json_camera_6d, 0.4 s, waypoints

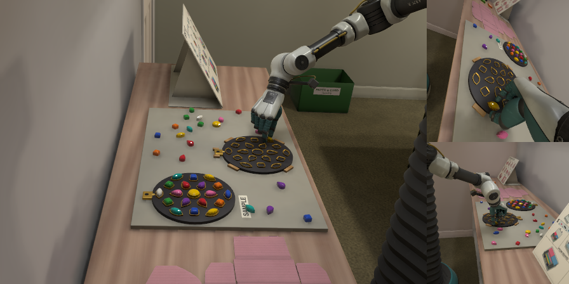R 167 -17 1442, -6 87 49, -51 39 -76, 13, tips 15 27 124, 15 66 125, 7 43 70, -10 40 63, -22 39 57. Base. Camera 1510, 6 -87 -49
{"arm": {"position": [0.167, -0.017, 1.442], "rotation": [0.857, 0.294, -0.423, -0.512, 0.391, -0.765], "gripper": 0.013, "thumb": [0.015, 0.027, 0.124], "index": [0.015, 0.066, 0.125], "middle": [0.007, 0.043, 0.070], "ring": [-0.010, 0.040, 0.063], "little": [-0.022, 0.039, 0.057]}, "base": [0.000, 0.000, 0.000]}

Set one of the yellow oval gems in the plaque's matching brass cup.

{"arm": {"position": [0.167, -0.028, 1.439], "rotation": [0.857, 0.294, -0.423, -0.512, 0.392, -0.765], "gripper": 0.011, "thumb": [0.015, 0.029, 0.124], "index": [0.015, 0.066, 0.125], "middle": [0.007, 0.043, 0.074], "ring": [-0.010, 0.040, 0.065], "little": [-0.021, 0.039, 0.060]}, "base": [0.000, 0.000, 0.001]}
